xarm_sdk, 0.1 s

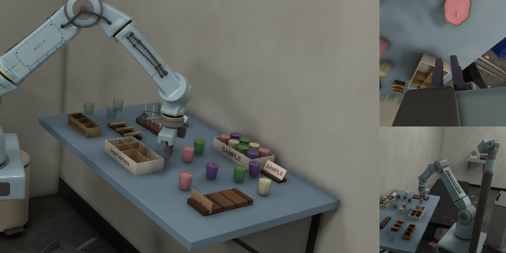R 574 -175 88, 0 1 -100, -49 -87 -1, 14. Base. Camera 20 -1760 806, 34 87 -35, 94 -32 11
arm.set_servo_cartesian([574.1, -175.4, 88.5, -179.7, 0.0, -29.4])
arm.set_gripper_position(165)
base.move(0.0, 0.0, 0.0)

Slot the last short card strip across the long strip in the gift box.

arm.set_servo_cartesian([585.9, -218.8, 86.9, -179.7, 0.1, -39.3])
arm.set_gripper_position(172)
base.move(-0.2, 0.0, 0.0)
